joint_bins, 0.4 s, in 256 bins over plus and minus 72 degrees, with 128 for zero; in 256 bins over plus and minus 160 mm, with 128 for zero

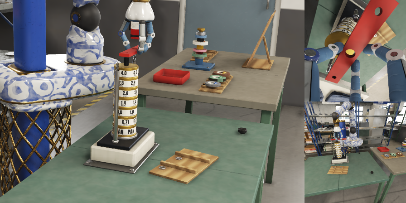R joints 72 8 -22 113 3 60 -42, 45 -373 1095, -1 1 -100, 60 -80 -1, 36, tips 0 -32 147, 21 12 145, -18 11 146. Torso joints 591. Base. Camera -873 -1679 1384, 58 77 -28, 81 -59 4

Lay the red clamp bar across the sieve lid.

133 131 125 128 129 127 119 37 128 128 128 128 128 128 128 128 128 128 128 128 128
